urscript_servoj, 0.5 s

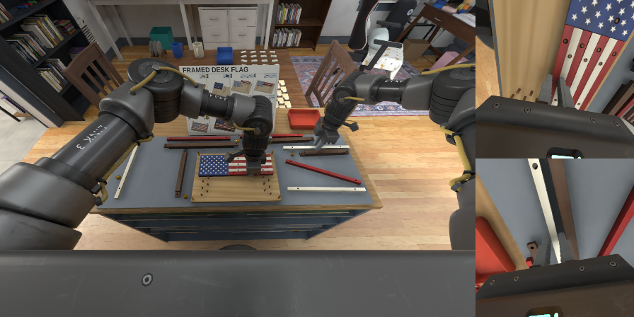R joints 93 33 -125 73 -58 11 43, 594 -356 40, 0 0 -100, -100 -1 0, 17. L joints 88 -9 -110 85 -70 -1 96, 452 -52 53, 1 -1 -100, 100 2 1, 12. Torso joints 795. Base. Head 0 56. Camera 121 0 639, 56 0 -83, 0 -100 0
servoj([1.6175, 0.5677, -2.1774, 1.2814, -1.0171, 0.1971, 0.7436]) # right
rq_move(215) # right
servoj([1.5393, -0.1654, -1.9234, 1.4883, -1.2178, -0.0169, 1.6806]) # left
rq_move(227) # left
set_torso([0.795])
set_base([0.000, 0.000, 0.0000])
set_head([0.0000, 0.9796])

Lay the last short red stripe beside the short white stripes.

servoj([1.6061, 0.5627, -2.1784, 1.2675, -1.0102, 0.1967, 0.7384]) # right
rq_move(255) # left
set_base([0.000, 0.000, 0.0001])
